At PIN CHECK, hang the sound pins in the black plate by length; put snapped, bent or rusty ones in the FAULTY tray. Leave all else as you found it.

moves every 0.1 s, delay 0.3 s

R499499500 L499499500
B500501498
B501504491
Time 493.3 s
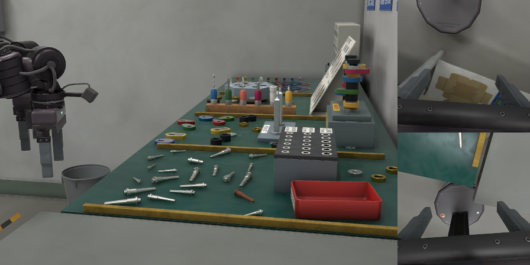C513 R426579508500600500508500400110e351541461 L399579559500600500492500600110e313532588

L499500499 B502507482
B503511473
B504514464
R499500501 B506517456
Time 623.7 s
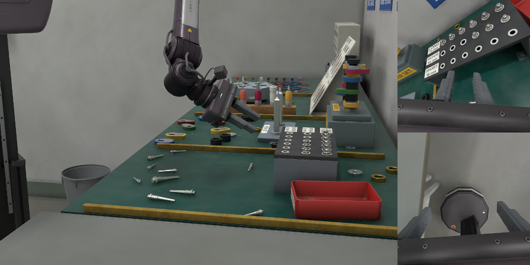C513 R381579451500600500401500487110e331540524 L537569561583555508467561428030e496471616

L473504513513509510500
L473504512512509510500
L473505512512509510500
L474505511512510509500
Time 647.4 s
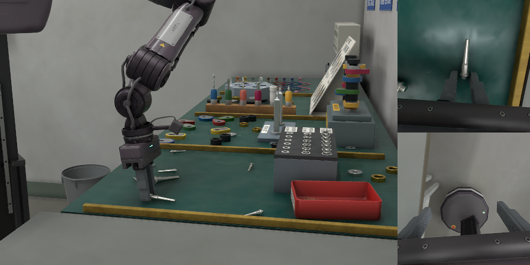C513 R381579451500600500401500487110e331540525 L475600517512599497472500404015e500495576

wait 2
L501495501498496499500
L504490503496491498500
L510486507494487497500
L516484511492485496500
L520484513492484496500
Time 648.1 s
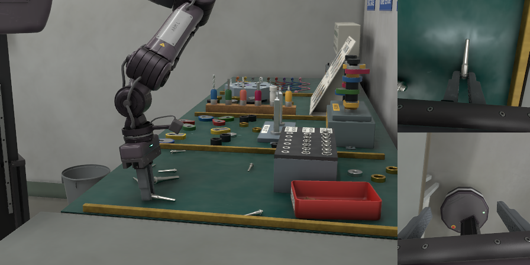C513 R381579450500600500401500487110e331540525 L476598517513599495476498403013e501494579

L521486513492483497500
L521487512491483497500
L521487512491484497500
L521488513490484498500
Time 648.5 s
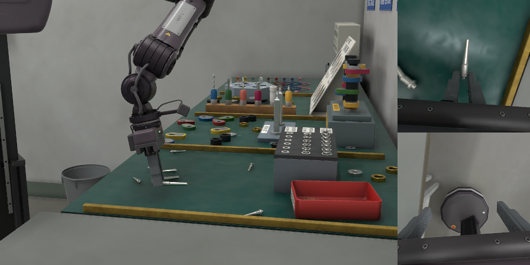C513 R381579451500600500401500487110e331540525 L483592522520597488499488401013e502487591

L521488513490484498500
L521488513490484498500
L521489513489485499500
L522489513489485499500
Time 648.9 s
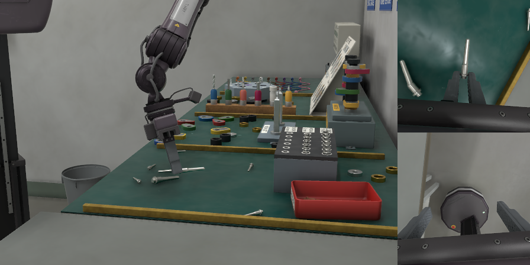C513 R381579451500600500401500487110e331540524 L493587527527594480523473406013e501480603

L521489513489485499500
L522489513488485499500
L522490514488485500500
L521490513488486500500
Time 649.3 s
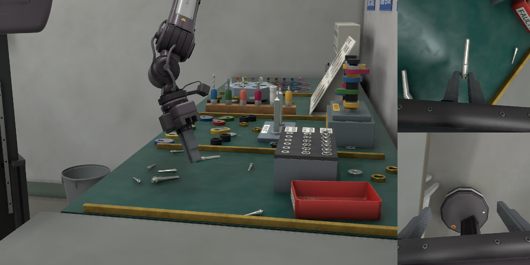C513 R381579451500600500401500487110e331540524 L504582533535590472544459420013e498472613

L522490513488486500500
L522490513488486501500
L522490514487487501500
L522490514487487501500
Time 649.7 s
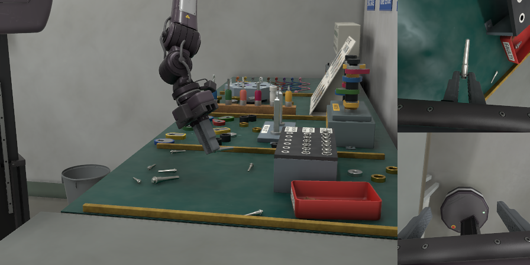C513 R381579451500600500401500487110e331540524 L514578539542584465560446441013e494465620

L521490513487487502500
L521491513486487502500e494495508
L522491513486487502500
L522490513486488502500
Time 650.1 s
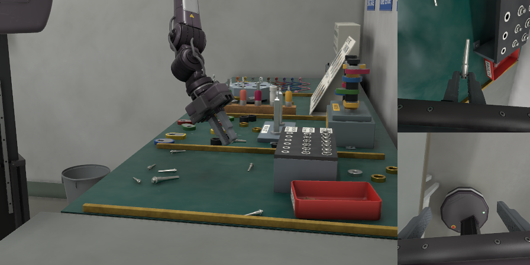C513 R381579451500600500401500487110e331540524 L523574544547578459570439463013e492461623

L522491514486488503500
L522491514485488503500
L522491513485489503500
L522491514485490503500
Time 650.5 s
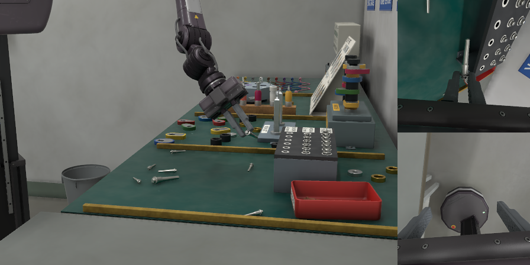C513 R381579451500600500401500487110e331541524 L533571549553571453577437491013e490458626

L522491514485490503500
L521492514485490504500
L521492513485490504500
L522491513484490504500
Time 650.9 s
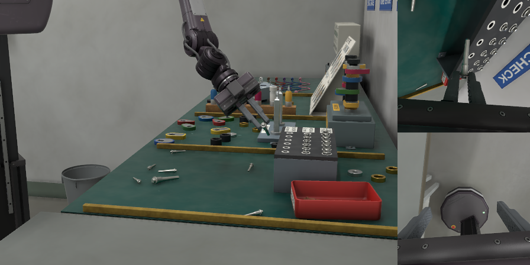C513 R381579451500600500401500487110e331541524 L544567555558562447579442519013e489457626

L522492513484491504500
L522492514484492505500
L522492514484492505500
L523493513484492505500
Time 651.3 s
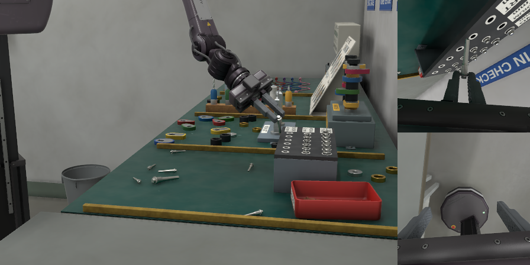C513 R381579451500600500401500487110e331541524 L555564561562553443578455543013e490459626

L523494514483492505500
L523495514483493505500
L521496514484494505500
L516499511486495504500
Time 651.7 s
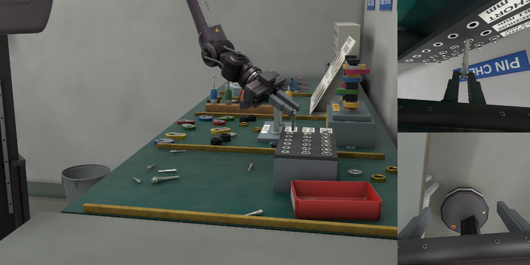C513 R381579451500600500401500487110e331541524 L565561567566544439575474561013e492462624

L510502507489496503500
L504501503494498502500
hold
hold
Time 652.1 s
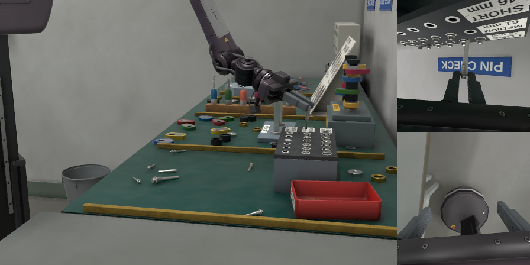C513 R381579451500600500401500487110e331541524 L575560573568534435570496572013e495470619

hold
L498502500
L498506500
L498511501
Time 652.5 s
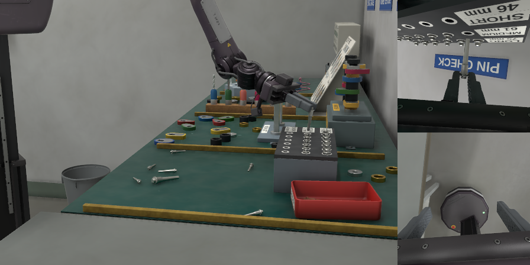C513 R381579451500600500401500487110e331541524 L576561573569532435568501573013e496472617

L497514502
L496517501
L496518502
L497517502
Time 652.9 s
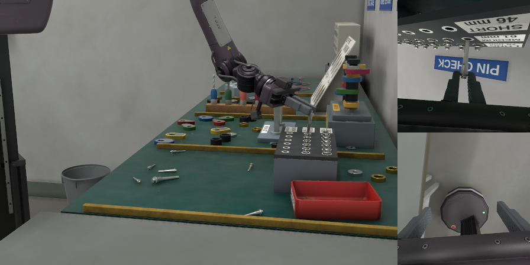C513 R381579451500600500401500487110e331541524 L576565574569532435569501573013e497477614

L497514502500499500500
L497509501
L498505501500500500510
L498502501500500500508
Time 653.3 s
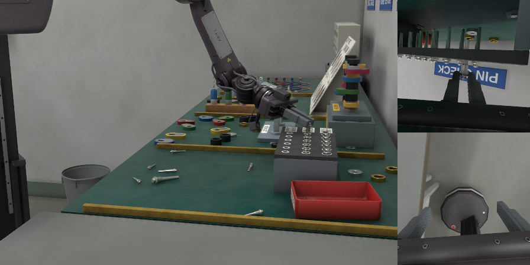C513 R381579451500600500401500487110e331541524 L575573574569532435568501573013e497485610

hold
hold
hold
hold
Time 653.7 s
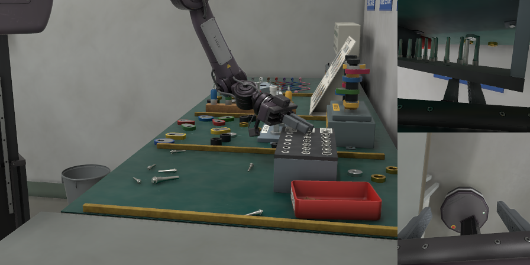C513 R381579451500600500401500487110e331541524 L575575574569532435568502573013e497487610

hold
hold
hold
hold
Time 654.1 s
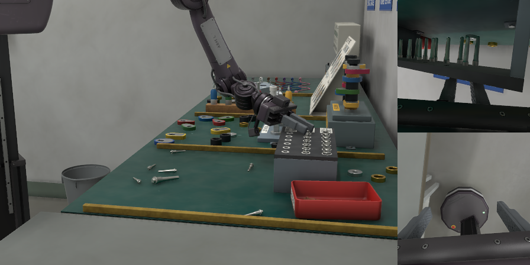C513 R381579451500600500401500487110e331541524 L575575575569532435568502573021e497486610

L496495500505501500500
L491491500510502501500
L481490500514503502500
L470493499516504502506
L461496498517505502500
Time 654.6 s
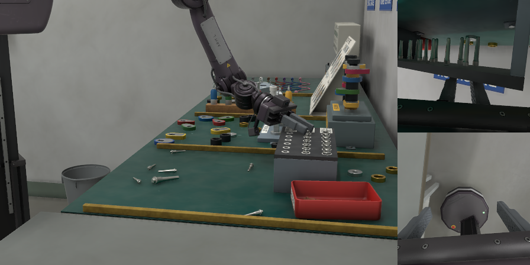C513 R381579451500600500401500487110e331541524 L575575574569534436568499573021e497484611

L456499497518506503500
L454501496518507504500
L454503497517507504500
L454505498517507504500
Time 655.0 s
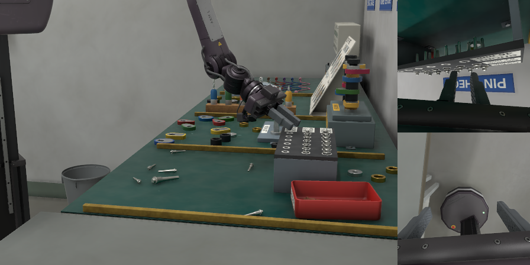C513 R381579451500600500401500487110e331541524 L563572574565550442572484567021e494467621

L455505498516508504500
L455505498516508504500
L455506498516508504500e493491506
L454507497516509505500
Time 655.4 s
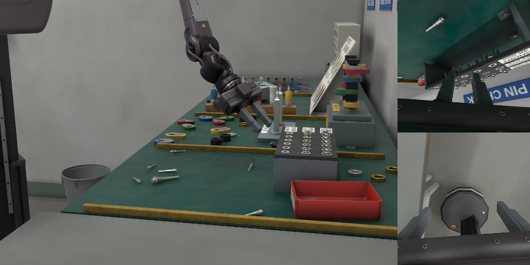C513 R381579451500600500401500487110e331541524 L541574573555570454581471552027e487454628

L455507497515509506500
L455508499515509506500
L455508498515510506500
L455509498514510507500
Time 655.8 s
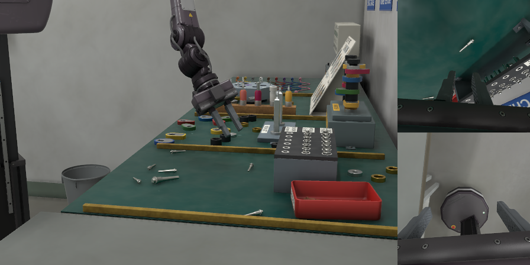C513 R381579451500600500401500487110e331540524 L524577572546581464587466535027e485451630

L455509498514510507500
L455510498514510507500
L455510498513510508500
L456511498513510509500
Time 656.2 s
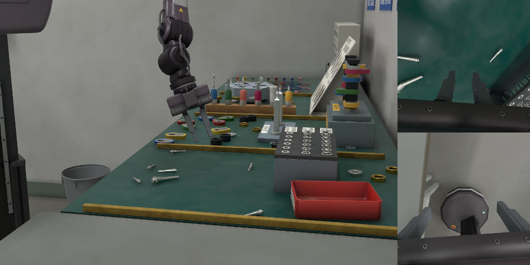C513 R381579451500600500401500487110e331540524 L504581571533592478594469514027e487452628

L457512498513511509500
L462513499512511509500
L468512500511510509500
L478510500510509508500
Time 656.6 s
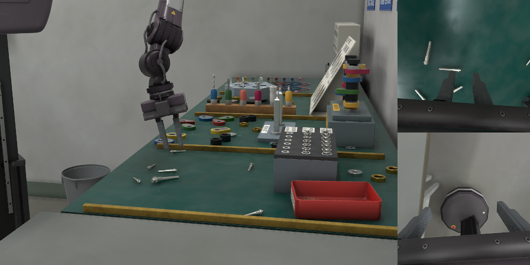C513 R381579451500600500401500487110e331540524 L485585570519598493598480493027e492460623

L486509501508507507500
L493505501504504504500
hold
hold
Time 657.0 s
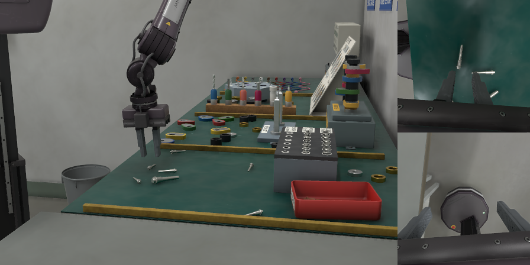C513 R381579451500600500401500487110e331540524 L471591570507599508597495476027e497473614

L498505501500500500500
L499511501500501500500
L499514501
L499513502
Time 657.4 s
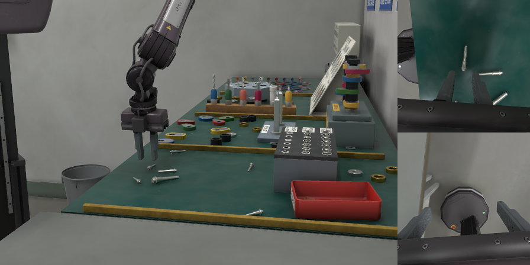C513 R381579451500600500401500487110e331540524 L470592570503599511596500472027e498475612

L499510502
L499506501
hold
hold
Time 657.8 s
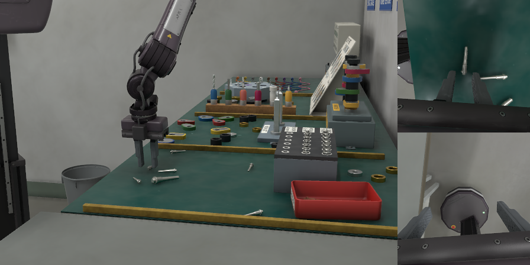C513 R381579451500600500401500487110e331540524 L470598570503599512596500471027e498478610

L498499500500500500473
hold
hold
hold
hold
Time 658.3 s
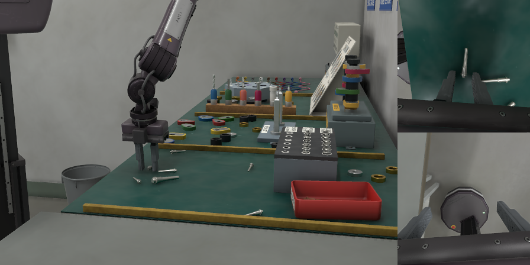C513 R381579451500600500401500487110e331540524 L470600570503599512596500471027e498479610

hold
hold
hold
L501495500496498498500
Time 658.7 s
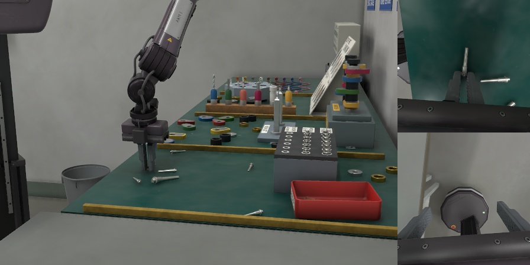C513 R381579451500600500401500487110e331540524 L470600570503599512596500471010e498479610

L504490498491496497500
L511485495487495497500
L519480491485495497500
L526478487484494496500
L532477483484494496500
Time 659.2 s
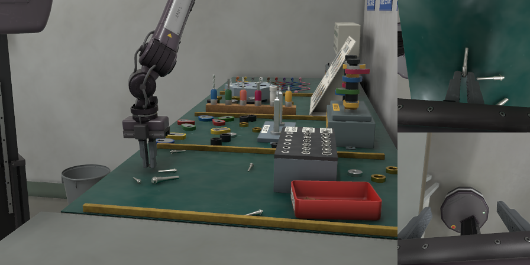C513 R381579450500600500401500487110e331540524 L471597569506600503597495475010e497475613

L536478481484494497500
L537479481484494498500e488481514
L537480482484494498500e489487512
L537481483483494498500
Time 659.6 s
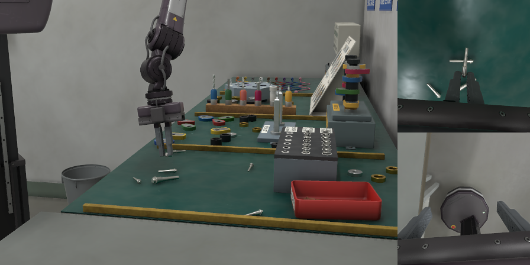C513 R381579451500600500401500487110e331540524 L486586562512597477598485488010e492459623

L537483483484494499500
L537483482484494499500
L537482482483494499500
L537483482483495499500
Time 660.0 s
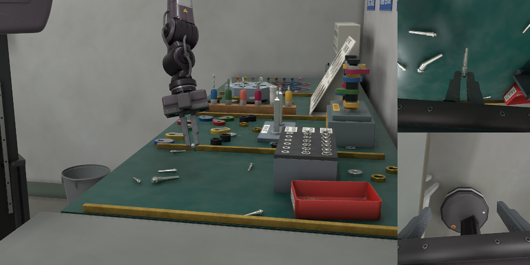C513 R381579451500600500401500487110e331540524 L501579555516589458598482500010e488455627

L538484481483495500500
L538484482484495500500
L538485482484496500500
L538486482483496501500
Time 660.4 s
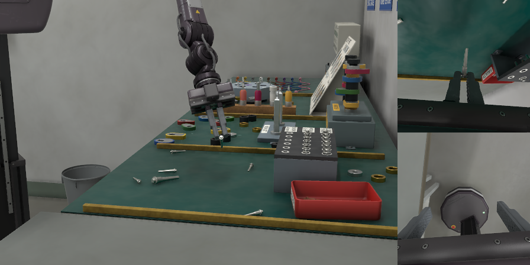C513 R381579451500600500401500487110e331540524 L521571545521574436598484514010e488456627

L538487481483496501500
L537487482483496501500
L534490484483497501500
L529494486483497501500
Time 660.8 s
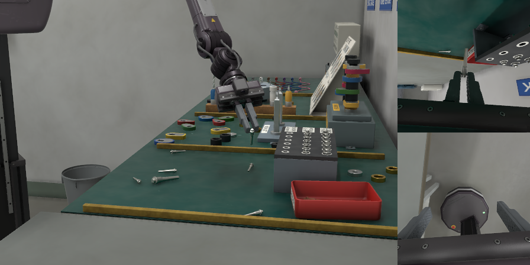C513 R381579451500600500401500487110e331540524 L536566538524559423597489522010e491460624

L519498490486497501500
L510502495489498501500
L504501498493499500500
hold
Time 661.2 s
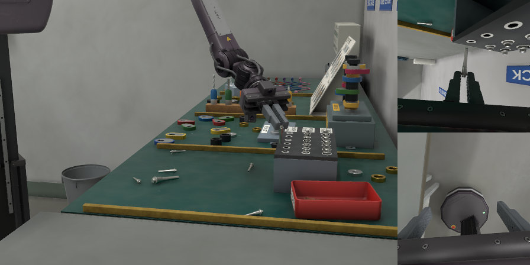C513 R381579451500600500401500487110e331540524 L551563531527538412596498528010e496471616

hold
L498502501
L498506501
L498509501
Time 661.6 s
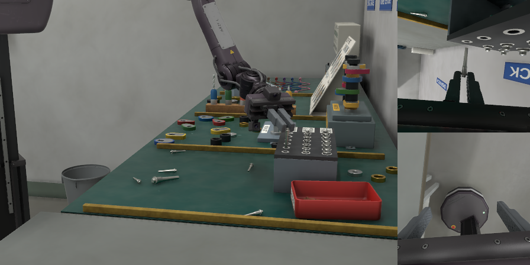C513 R381579451500600500401500487110e331540524 L553564530527531409596501529010e498478611

L498511502
L498512502
L498512502
L498511502
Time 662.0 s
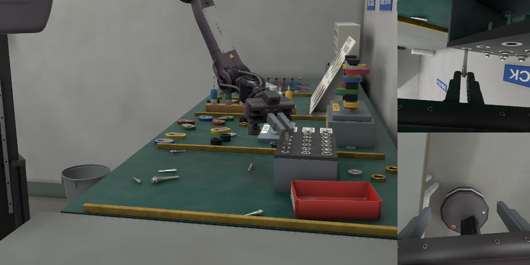C513 R381579451500600500401500487110e331540524 L553568530528531409596501529010e498481609

L498511502
L498508501
L498505501500500500510
L499502500500500500508
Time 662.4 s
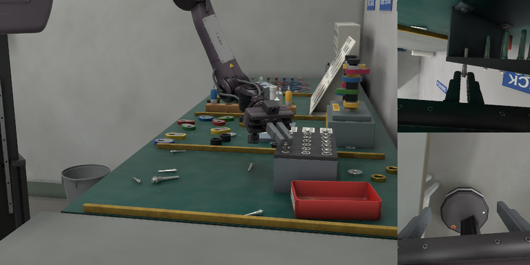C513 R381579451500600500401500487110e331540524 L553573531527531409596501529010e498485607

hold
L498498501
hold
hold
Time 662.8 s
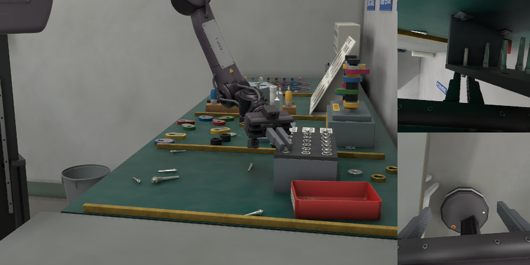C513 R381579451500600500401500487110e331540524 L553575531527531409596501529020e498488605

hold
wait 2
L497495502504501498500
L494491506508502495500
L487491514512503492500
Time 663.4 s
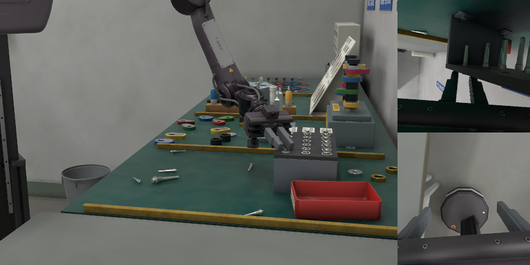C513 R381579451500600500401500487110e331540524 L553575531527531409596501529018e498488606

L479494521514504492509
L475495525515505492500
L474498526515506492500
L474501527515507492500
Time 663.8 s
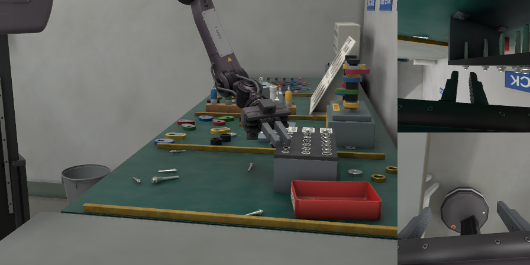C513 R381579450500600500401500487110e331540524 L549573535528541413596489525018e497475614

L474503527515508492500e488478519
L474503527514508493500
L474502527514508493500
L474504528515508493500
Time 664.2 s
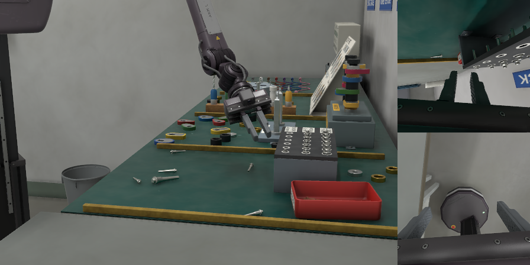C513 R381579451500600500401500487110e331540524 L538573547526557422595473512027e492463623

L474504527515508494500
L474505526514509494500
L474505526514509495500
L474505527514509495500
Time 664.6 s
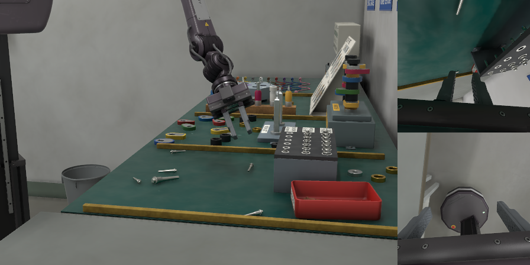C513 R381579451500600500401500487110e331540524 L529574558525569432593463496027e488457627

L475506527514510495500
L475506527514511496500
L474506527514511497500
L474507527514510497500
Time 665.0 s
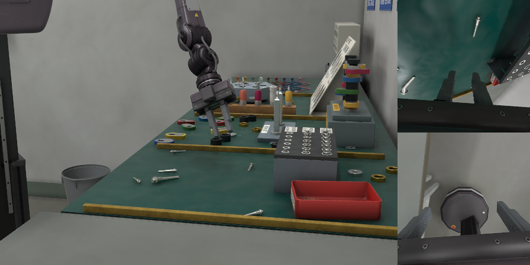C513 R381579451500600500401500487110e331540524 L517577570523580445587458475027e485450629

L475507527514510497500
L475507527514511498500e498495500
L474508527514512499500
L474508526513512499500
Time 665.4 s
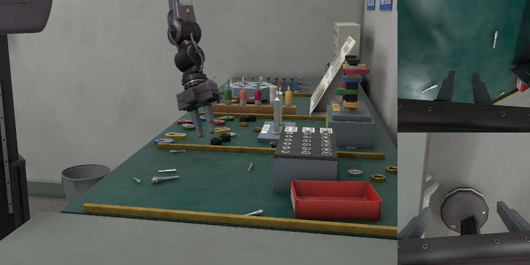C513 R381579451500600500401500487110e331540524 L507580582520590460579461452027e484445629

L474509527513512499500
L475510527514511500500
L475510526514511501500
L477510524513512501500
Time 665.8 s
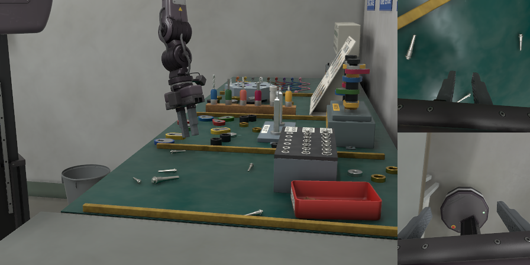C513 R381579451500600500401500487110e331541524 L496584594516596476567472432027e484443628

L479511523513512501500
L485511516511510502500
L491509510508508502500
L496505505505505501500
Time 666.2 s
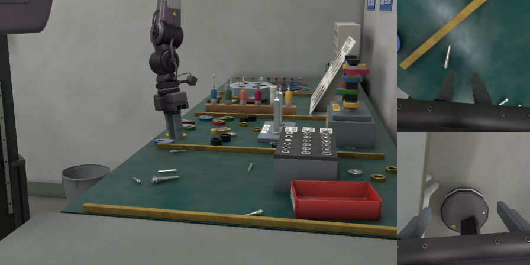C513 R381579451500600500401500487110e331541524 L486588605513599494553488416027e487446626

hold
L498499500
hold
L499500500
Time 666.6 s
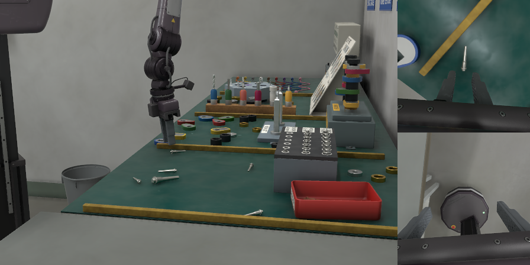C513 R381579451500600500401500487110e331541524 L482592610511599505542500409027e489450624

L499505500
L499511500
L499514501500499500500
L499513501
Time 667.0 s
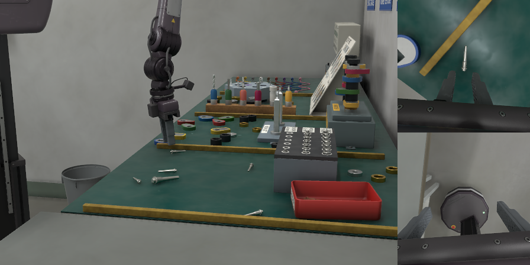C513 R381579451500600500401500487110e331541524 L482592610511599506543500409027e489450624

L499509501
L499505501
L499502501
hold
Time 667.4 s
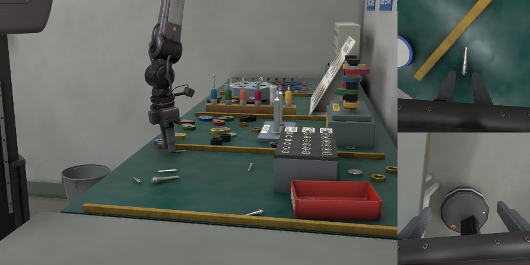C513 R381579451500600500401500487110e331541524 L482598610511599506543500410027e491456623

hold
L499499500500500500473
hold
hold
hold
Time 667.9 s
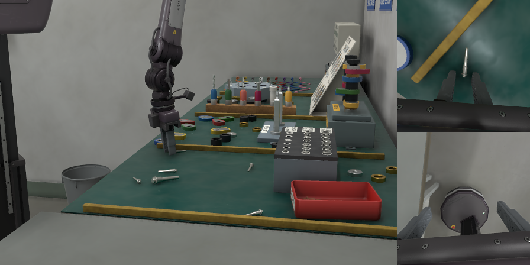C513 R381579451500600500401500487110e331541524 L482600611511599506543501410027e492458623

hold
hold
hold
hold
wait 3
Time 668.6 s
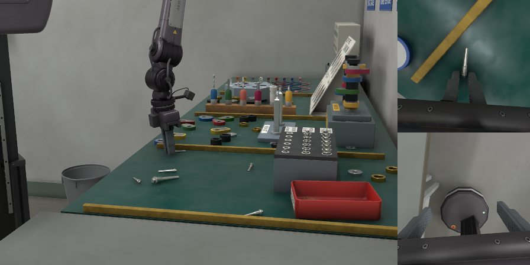C513 R381579451500600500401500487110e331541524 L482600610510599506543500410010e492458623

hold
L500495499496497499500
L503490496492493498500
L509485490490490498500
L515482485488489498500
L519481481487488498500
